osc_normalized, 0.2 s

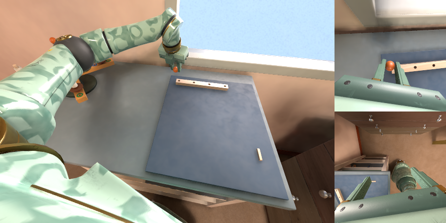R 390 -362 257, 0 1 -100, -84 -54 0, 110. L 656 272 75, 35 1 -94, 4 -100 1, 25. Base. Head 30 52. Camera 171 37 433, 53 31 -79, 50 -87 0

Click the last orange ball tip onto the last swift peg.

[0.000, 0.000, 0.000, 0.000, 0.000, 0.000, -1.00, -0.201, 0.215, 0.067, -0.004, -0.001, 0.143, 0.77, 0.000, 0.000, 0.000, 0.000, 0.000]
